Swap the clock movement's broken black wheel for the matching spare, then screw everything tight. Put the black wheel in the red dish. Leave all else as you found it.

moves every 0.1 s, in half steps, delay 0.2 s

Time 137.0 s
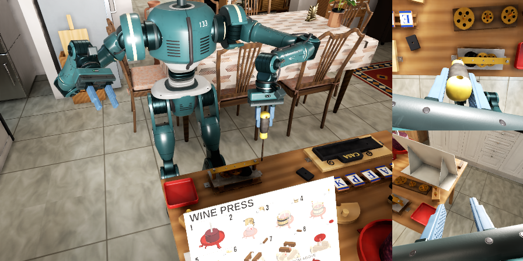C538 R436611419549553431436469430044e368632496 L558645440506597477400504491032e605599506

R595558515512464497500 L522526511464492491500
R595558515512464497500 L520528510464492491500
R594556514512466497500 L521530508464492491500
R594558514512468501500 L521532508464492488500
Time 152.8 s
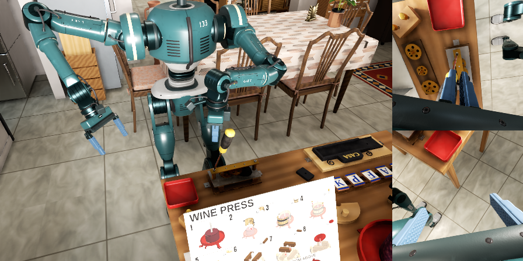C538 R423663440545586475452500412110e361566495 L514649427500600498510502599000e567610478

L500500500500500500540
L500500500500500500540
L500500500500500500540
L500500500500500500540
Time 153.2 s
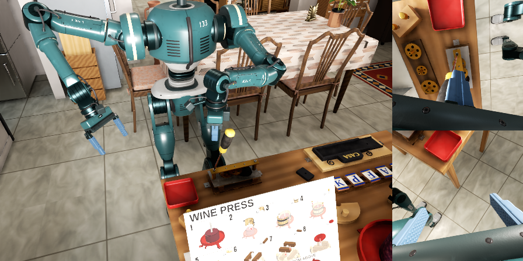C538 R423663440545586475452500412110e361566495 L514649427500600498510501599001e567610478

L500500500500500500540
L500500500500500500538
hold
hold
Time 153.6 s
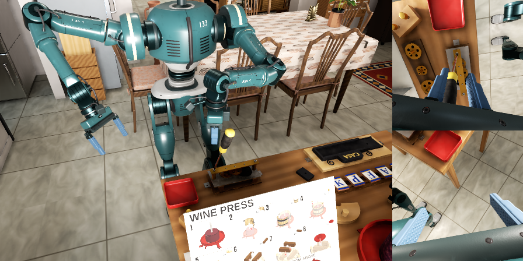C538 R423663440545586475452500412110e361566495 L514649427501600498510501599042e567610478

hold
hold
hold
hold
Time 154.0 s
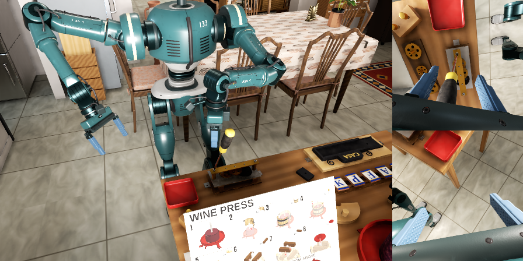C538 R423663440545586475452500412110e361566495 L514649427500600498510501599066e567610478

L509500494502500507500
L518498489505500516500
L528498486506500522500
L530498490507500525500
L528498493506500522500
